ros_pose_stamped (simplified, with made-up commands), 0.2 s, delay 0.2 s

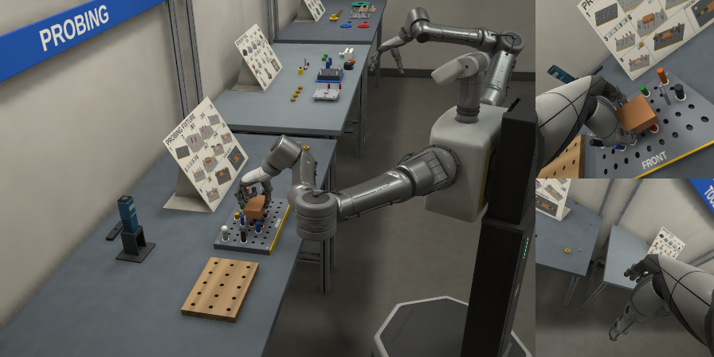R 509 -443 298, 0 0 -100, 100 0 0, 104, tips 9 -10 133, 25 112 135, 7 113 135, -11 113 131. L 576 384 87, 0 0 -100, -94 -35 0, 51, tips 13 -18 134, 25 -85 136, 7 -85 135, -11 -46 60. Base. Camera -357 1549 1000, 53 -70 -48, -81 -58 -5
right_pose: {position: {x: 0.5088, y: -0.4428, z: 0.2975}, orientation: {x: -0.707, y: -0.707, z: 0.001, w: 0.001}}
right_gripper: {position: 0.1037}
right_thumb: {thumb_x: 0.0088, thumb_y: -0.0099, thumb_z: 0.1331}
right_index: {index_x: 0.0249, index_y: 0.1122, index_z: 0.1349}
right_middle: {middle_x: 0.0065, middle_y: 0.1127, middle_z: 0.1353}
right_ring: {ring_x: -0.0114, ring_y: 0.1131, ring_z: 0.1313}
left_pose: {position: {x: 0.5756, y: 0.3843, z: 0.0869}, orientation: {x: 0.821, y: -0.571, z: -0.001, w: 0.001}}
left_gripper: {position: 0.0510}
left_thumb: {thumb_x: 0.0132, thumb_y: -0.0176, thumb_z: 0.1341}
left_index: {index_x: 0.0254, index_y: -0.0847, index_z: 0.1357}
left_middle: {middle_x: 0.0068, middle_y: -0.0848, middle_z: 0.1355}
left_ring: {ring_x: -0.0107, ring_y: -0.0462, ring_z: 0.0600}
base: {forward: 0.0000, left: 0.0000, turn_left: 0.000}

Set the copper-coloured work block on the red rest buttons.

right_pose: {position: {x: 0.5088, y: -0.4428, z: 0.2976}, orientation: {x: -0.707, y: -0.707, z: 0.000, w: 0.000}}
left_pose: {position: {x: 0.5752, y: 0.3831, z: 0.0702}, orientation: {x: 0.823, y: -0.568, z: -0.003, w: 0.000}}
left_gripper: {position: 0.0361}
left_thumb: {thumb_x: 0.0141, thumb_y: -0.0364, thumb_z: 0.1311}
left_index: {index_x: 0.0248, index_y: -0.0758, index_z: 0.1346}
left_middle: {middle_x: 0.0065, middle_y: -0.0758, middle_z: 0.1335}
left_ring: {ring_x: -0.0107, ring_y: -0.0454, ring_z: 0.0606}
base: {forward: -0.0001, left: -0.0001, turn_left: 0.000}
